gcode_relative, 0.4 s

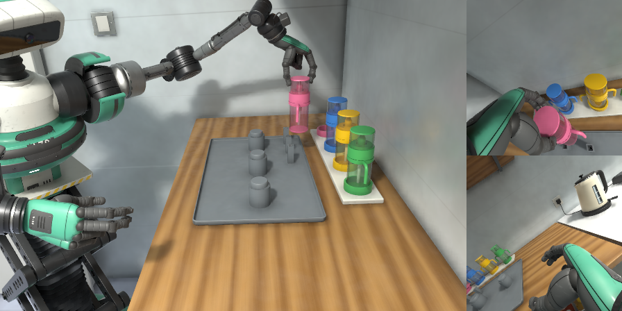R 494 -33 151, -3 94 -34, 100 3 0, 69, tips 15 5 124, 23 89 125, 6 89 125, -10 40 66, -21 39 60. L 453 634 241, 10 -6 -99, -42 -91 1, 50, tips 14 -14 124, 24 -80 125, 7 -79 125, -10 -43 56, -22 -41 51. Base. Camera 1083 -321 516, -63 66 -41, 74 67 -5

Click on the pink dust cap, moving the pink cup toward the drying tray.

T1 G91 G1 X0.0 Y0.0 Z0.0 A0.0 B0.0 C0.0 S69.5
T2 G91 G1 X-4.1 Y94.8 Z-0.8 A0.2 B-0.2 C6.4 S34.7
